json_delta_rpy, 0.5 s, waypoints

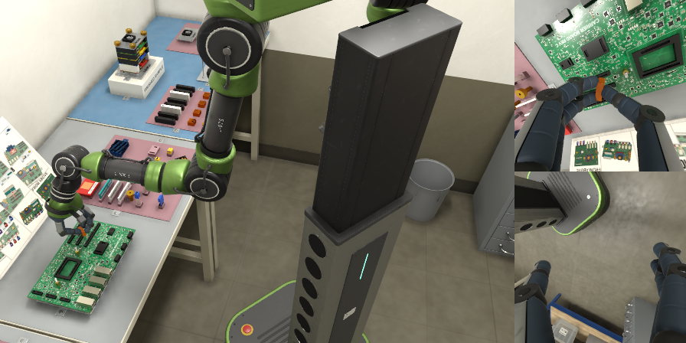R 293 -378 800, -26 18 -95, 83 -46 -31, 126, tips 0 -75 146, 12 74 147, -12 74 147. L 362 553 960, 4 -15 -99, -16 98 -15, 2, tips 0 9 144, 12 -10 146, -12 -10 146. Base. Camera -585 657 2000, 58 -43 -70, -58 -81 2

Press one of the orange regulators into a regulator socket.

{"right": {"position": {"x": 0.3, "y": -0.6, "z": -0.5}, "index": {"index_x": 0.0, "index_y": -0.1, "index_z": 0.0}, "middle": {"middle_x": 0.0, "middle_y": -0.1, "middle_z": 0.0}}, "left": {"position": {"x": -118.6, "y": 97.1, "z": -10.2}, "rotation": {"roll": 0.1, "pitch": 0.8, "yaw": 26.3}, "grip": 0.00, "thumb": {"thumb_x": 0.0, "thumb_y": -26.4, "thumb_z": -15.9}, "index": {"index_x": 0.0, "index_y": 23.5, "index_z": -12.4}, "middle": {"middle_x": 0.0, "middle_y": 23.5, "middle_z": -12.4}}, "base": {"forward": -0.5, "left": 0.6, "turn_left": 0.0}}
